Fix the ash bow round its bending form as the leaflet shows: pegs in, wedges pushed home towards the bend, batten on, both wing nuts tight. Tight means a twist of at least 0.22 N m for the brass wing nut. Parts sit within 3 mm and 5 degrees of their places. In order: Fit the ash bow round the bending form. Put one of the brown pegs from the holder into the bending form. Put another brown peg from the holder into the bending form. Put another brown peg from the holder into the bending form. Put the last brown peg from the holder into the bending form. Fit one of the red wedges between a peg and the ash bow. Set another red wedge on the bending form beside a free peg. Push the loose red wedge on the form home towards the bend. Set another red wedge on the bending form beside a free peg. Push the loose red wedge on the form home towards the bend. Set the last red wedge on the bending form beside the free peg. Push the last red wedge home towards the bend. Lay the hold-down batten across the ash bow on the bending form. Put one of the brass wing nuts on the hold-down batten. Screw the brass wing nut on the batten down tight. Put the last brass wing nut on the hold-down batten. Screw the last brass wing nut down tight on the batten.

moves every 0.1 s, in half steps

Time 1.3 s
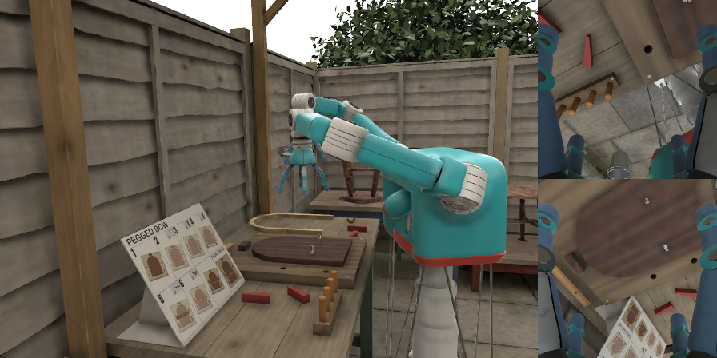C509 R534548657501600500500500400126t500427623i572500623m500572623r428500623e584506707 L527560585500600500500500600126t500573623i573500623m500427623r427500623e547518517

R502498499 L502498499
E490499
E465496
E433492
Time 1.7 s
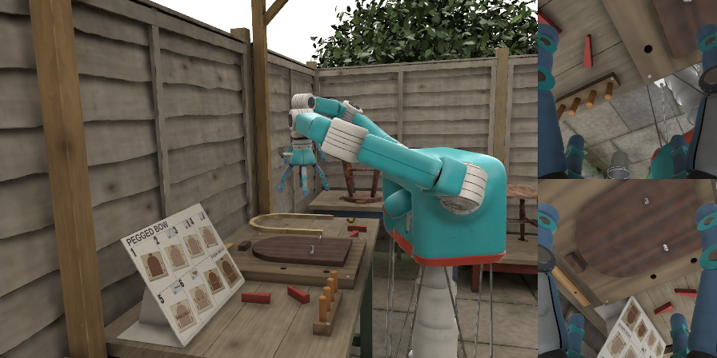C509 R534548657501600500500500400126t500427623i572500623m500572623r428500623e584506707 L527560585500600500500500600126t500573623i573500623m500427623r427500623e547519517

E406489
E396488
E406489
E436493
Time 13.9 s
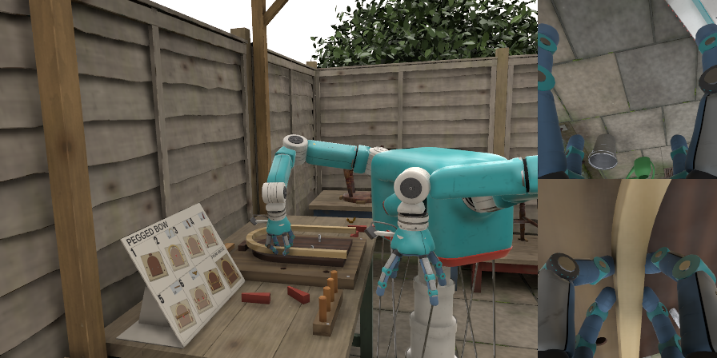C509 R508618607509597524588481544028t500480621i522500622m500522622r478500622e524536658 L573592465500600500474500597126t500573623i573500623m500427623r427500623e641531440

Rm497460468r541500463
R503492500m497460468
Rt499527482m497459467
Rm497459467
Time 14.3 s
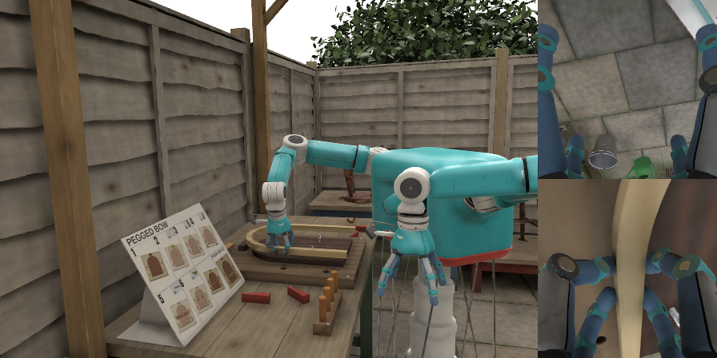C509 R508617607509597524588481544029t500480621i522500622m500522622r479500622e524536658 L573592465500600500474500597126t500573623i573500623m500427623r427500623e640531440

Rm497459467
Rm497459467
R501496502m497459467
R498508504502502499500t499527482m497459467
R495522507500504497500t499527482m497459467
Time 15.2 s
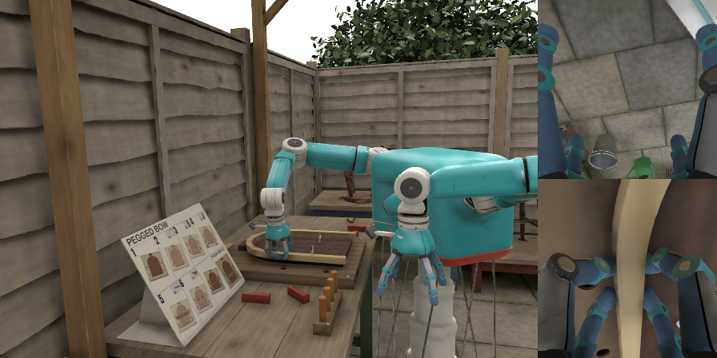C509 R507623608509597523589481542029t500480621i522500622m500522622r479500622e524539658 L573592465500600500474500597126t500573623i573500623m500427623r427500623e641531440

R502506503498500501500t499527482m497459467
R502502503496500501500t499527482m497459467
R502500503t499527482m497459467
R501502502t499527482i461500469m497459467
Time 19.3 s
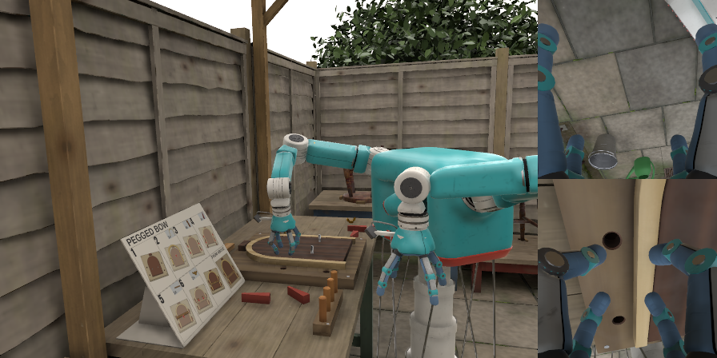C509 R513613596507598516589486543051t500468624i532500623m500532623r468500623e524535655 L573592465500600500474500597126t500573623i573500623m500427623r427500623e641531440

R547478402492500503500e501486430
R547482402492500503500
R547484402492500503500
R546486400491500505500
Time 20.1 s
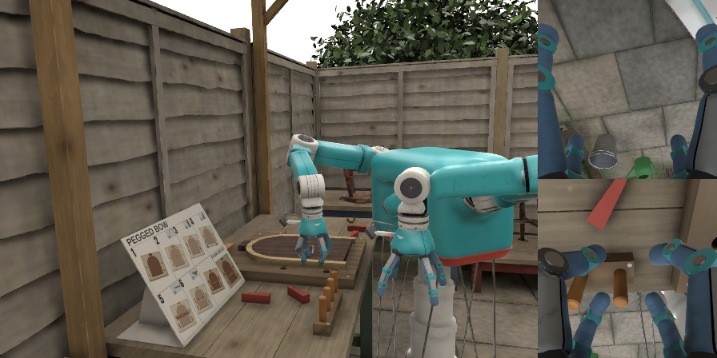C509 R532608553502600504589496544051t500468624i532500623m500532623r468500623e529534623 L573592465500600500474500597126t500573623i573500623m500427623r427500623e640531440

R546492403491500505500
R542504414
R534514430496500501500
R519512460
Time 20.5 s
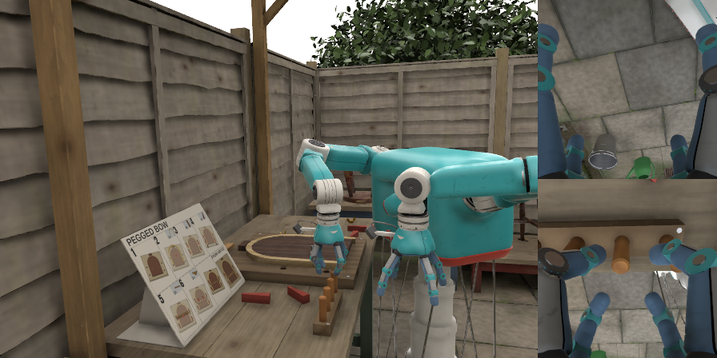C509 R540609536501600501589499545051t500468624i532500623m500532623r468500623e536537607 L573592465500600500474500597126t500573623i573500623m500427623r427500623e640531440

hold
R501498502498500501500
hold
hold
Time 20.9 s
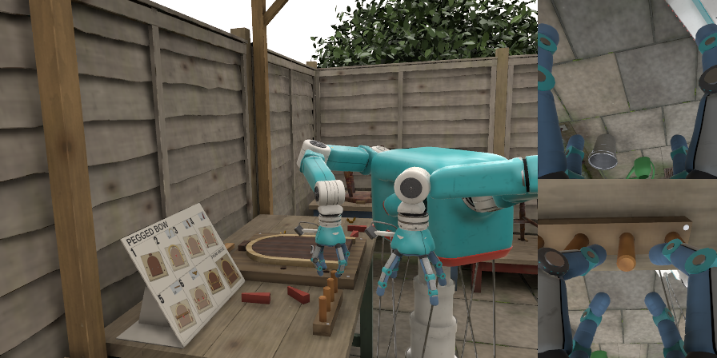C509 R540610536500600500589500545051t500468624i532500623m500532623r468500623e537538606 L573592465500600500474500597126t500573623i573500623m500427623r427500623e640531440

R503510500
R507524499
R506532498
R503528498
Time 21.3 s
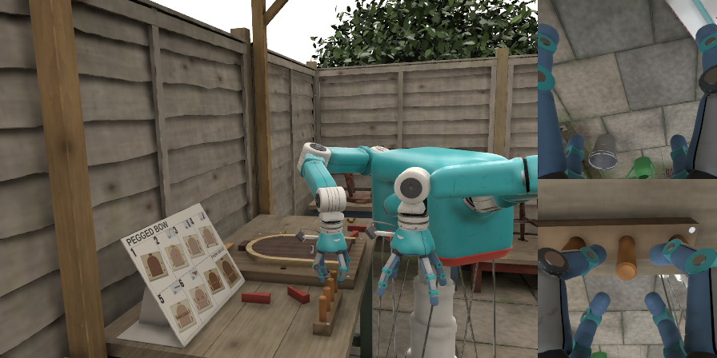C509 R541615535500600500590500545051t500468624i532500623m500532623r468500623e537540605 L573592465500600500474500597126t500573623i573500623m500427623r427500623e641531440

R503528500
R501526502
R501518502
R500508500
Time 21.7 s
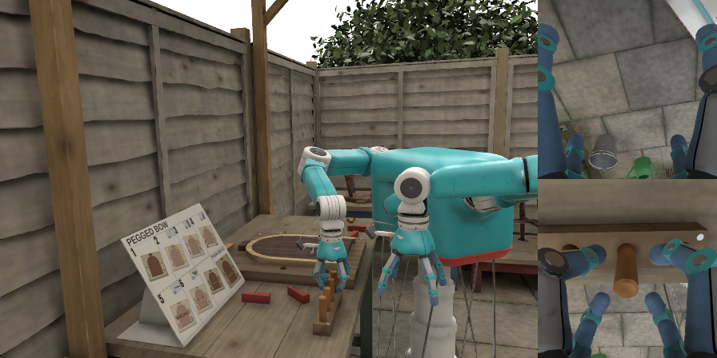C509 R541620535500600500589500545051t500468624i532500623m500532623r468500623e537543604 L573592465500600500474500597126t500573623i573500623m500427623r427500623e641531440

hold
hold
R503498500
hold
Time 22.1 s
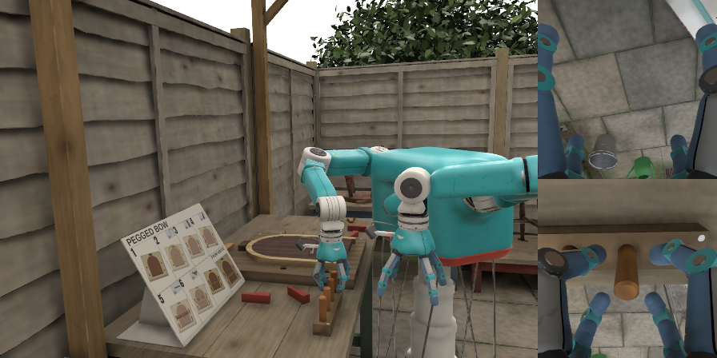C509 R541620535500600500589500545051t500468624i532500623m500532623r468500623e537544604 L573592465500600500474500597126t500573623i573500623m500427623r427500623e641531440

hold
hold
R501498502500502500500t500509500i492500501m500491500r508500500
Rt500513500i489500501m500488500r512500500
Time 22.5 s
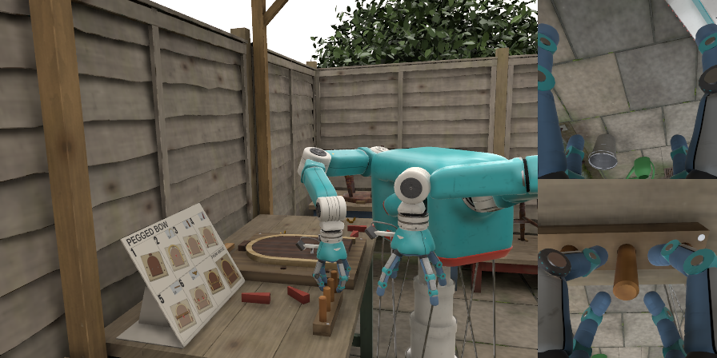C509 R541620535500600500590500544043t500472624i530500623m500529624r471500623e537544604 L573592465500600500474500597126t500573623i573500623m500427623r427500623e641531440

R500498500500500500500t500513500i488500500m500487500r512500500
R500496500500498500500t500512500i487500500m500487500r513500500
Rt500506500i493500500m500494500r506500500
Rt500505499i494500499m500494499r506500499
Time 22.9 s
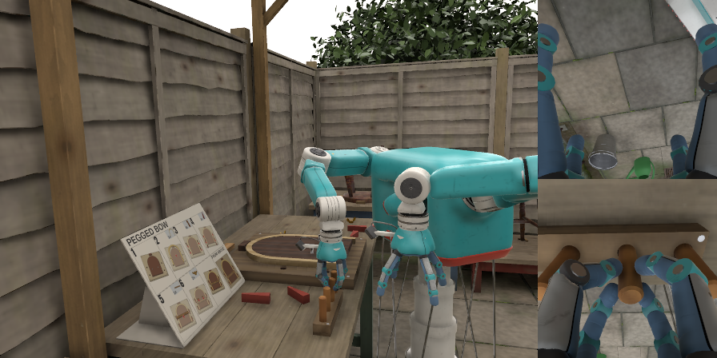C509 R541620535500600500589500545018t500485624i517500624m500517624r483500624e537544604 L573592465500600500474500597126t500573623i573500623m500427623r427500623e641531440

R503498500t500504498i494500498m500494498r505500498
Rt500512494i484500492m500483492r516500492
Rt500517491i478500487m500477486r522500487
R501492502t500516491r519500488
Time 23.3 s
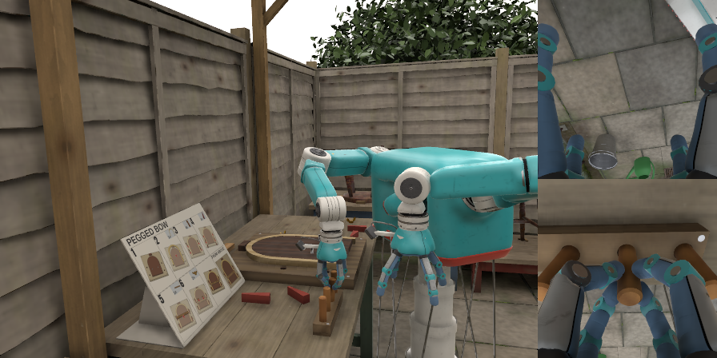C509 R541620535500600500589500545013t500487623i514500623m500514623r488500622e537544604 L573592465500600500474500597126t500573623i573500623m500427623r427500623e641531440

R503470500t500514492i480500489m500479488r517500490
R501442502i482500489m500480488
R502418509t500513493i482500490m500481489r515500491
R500404520
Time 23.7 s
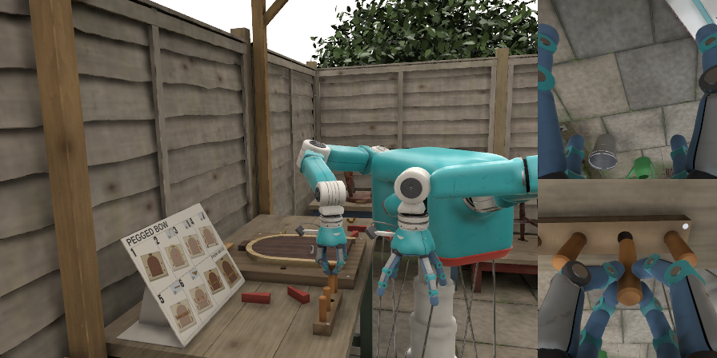C509 R541607537500600500589500545013t500487623i514500623m500514623r488500622e537538606 L573592465500600500474500597126t500573623i573500623m500427623r427500623e641531440

R500408548i483500490
R500422574r515500492
R499446595
R497466606t500514492i481500489m500480488r517500490
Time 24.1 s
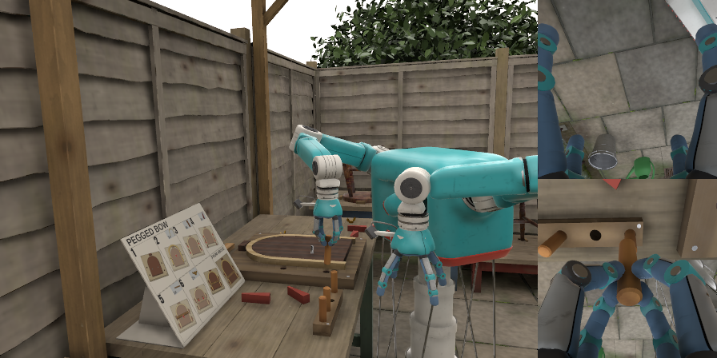C509 R540593553500600500589500545013t500487623i514500622m500514623r488500622e532526621 L573592465500600500474500597126t500573623i573500623m500427623r427500623e641531440

R497482612t500516491i479500487m500477486r519500488
R496492615t500517489i477500485m500475484r521500486e486476605
R496498615
R498498614t500512493i484500491m500482490r514500492
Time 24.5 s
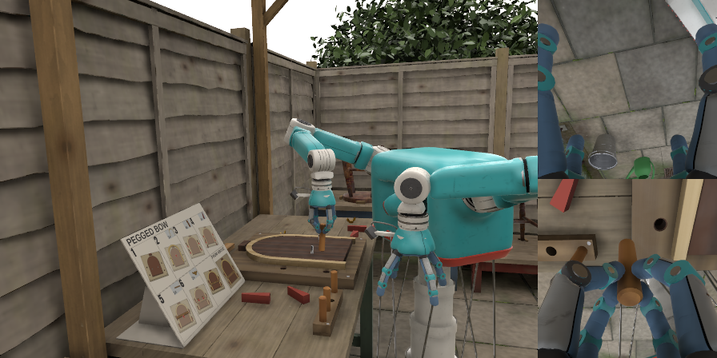C509 R539592577500600499590500545013t500488622i514500622m500514623r488500621e529521644 L573592465500600500474500597126t500573623i573500623m500427623r427500623e641531440

R498498614t500513493i483500491m500481489r515500492
R496498615i482500490m500480488r516500491
R496498615501500502500t500514492i481500489m500479487r517500490
R496498615m500480488
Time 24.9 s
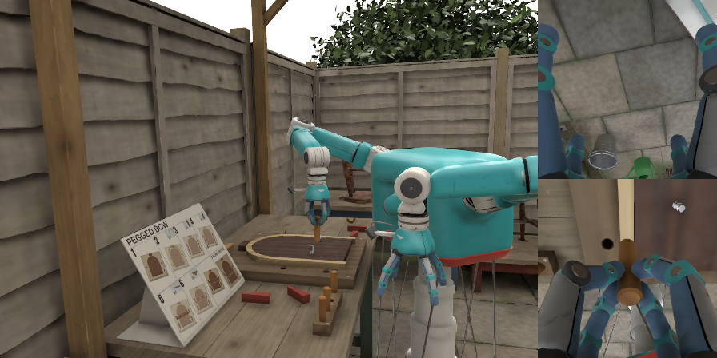C509 R539592602500600500590500545013t500487623i514500622m500514623r488500622e531520669 L573592465500600500474500597126t500573623i573500623m500427623r427500623e641531440

R498498614
R498498614e558504615
R496496615i482500490r516500491e571504612
R496496615e581510606
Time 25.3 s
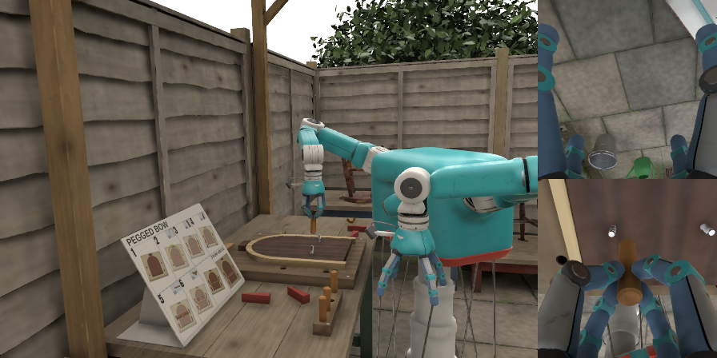C509 R538592626500600499590500545013t500487623i514500622m500514623r488500622e543522694 L573592465500600500474500597126t500573623i573500623m500427623r427500623e641531440

R496498615e591514599
R496498615
R498498614
R498498614
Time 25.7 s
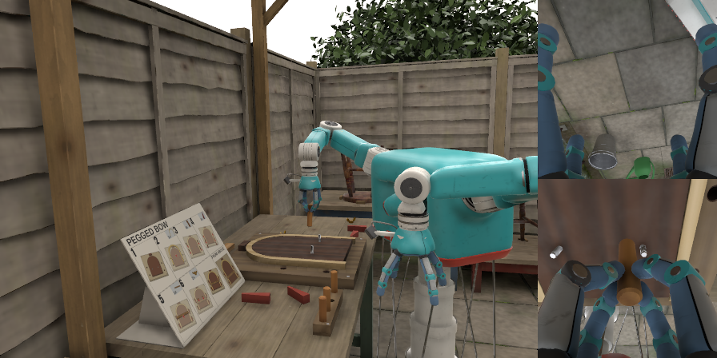C509 R537592651500600500590500545013t500487623i514500622m500514623r488500622e565525714 L573592465500600500474500597126t500573623i573500623m500427623r427500623e641531440

R496502615
R496508615
R497524609
R497542599
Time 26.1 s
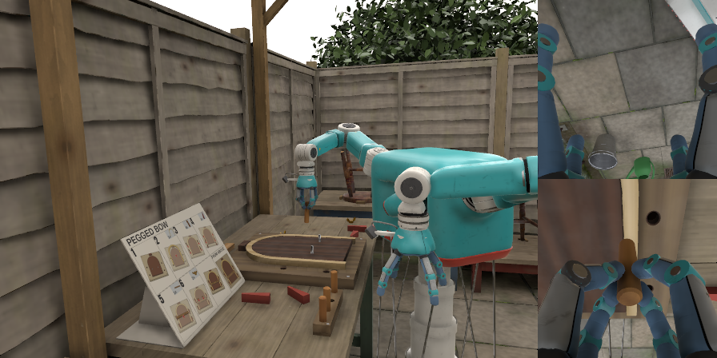C509 R537596675500600500590500544013t500487623i514500622m500514623r488500622e586529723 L573592465500600500474500597126t500573623i573500623m500427623r427500623e641531440

R497564574
R497572545
R499548518t500515491i480499488m501478486r518499489
R501516504t500517490i478499486m501476484r521499487
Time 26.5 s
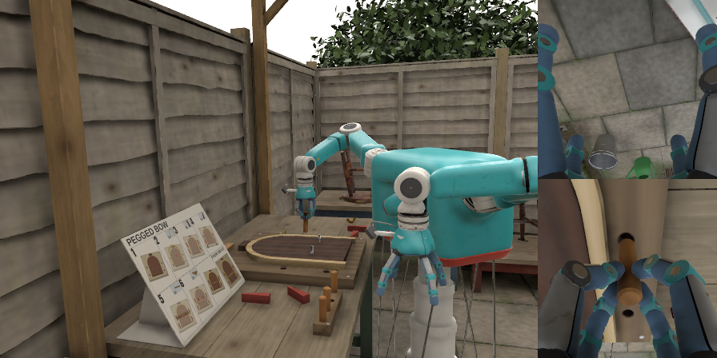C509 R536608683500600500589500545013t500487623i514500622m500514623r488500622e590529724 L573592465500600500474500597126t500573623i573500623m500427623r427500623e641531440

Rt500516491i480499488m501478486r519499489
Rt500514492i482499490m501481488r516499490
Ri482499490m501481488
Ri482499490m501480488
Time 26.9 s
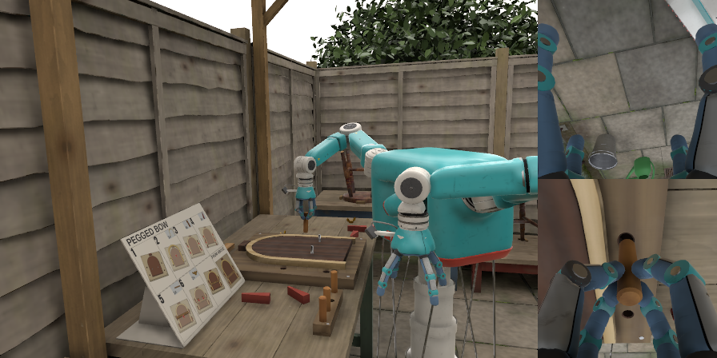C509 R536608683500600500590500545013t500487623i514500622m500514623r488500621e590529724 L573592465500600500474500597126t500573623i573500623m500427623r427500623e641531440

Ri482499490m501480488r516499491
R499498498i481499489m501479487r517499490
hold
hold
hold
